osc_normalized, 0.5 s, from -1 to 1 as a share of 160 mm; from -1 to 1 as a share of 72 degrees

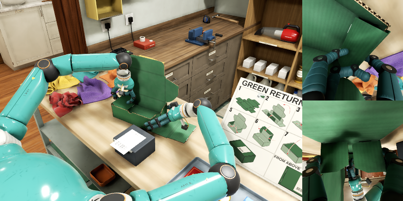R 620 -62 901, 4 85 -53, -100 4 -1, 126, tips 0 -83 140, 12 75 145, -12 82 142. L 639 133 917, 17 18 -97, -40 91 10, 10, tips 0 29 143, 12 -18 144, -12 22 97. Base. Camera -128 -489 1555, 71 44 -55, 51 -86 -2

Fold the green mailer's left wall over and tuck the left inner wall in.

[0.000, 0.000, 0.000, 0.000, 0.000, 0.000, -1.00, 0.000, 0.000, 0.000, 0.000, 0.000, 0.000, 0.000, 0.000, 0.000, 0.000, 0.000, 0.000, 0.000, 0.000, 0.000, 1.00, 0.000, -0.093, -0.025, 0.000, 0.125, -0.079, 0.000, 0.000, 0.000, 0.000, 0.000, 0.000]
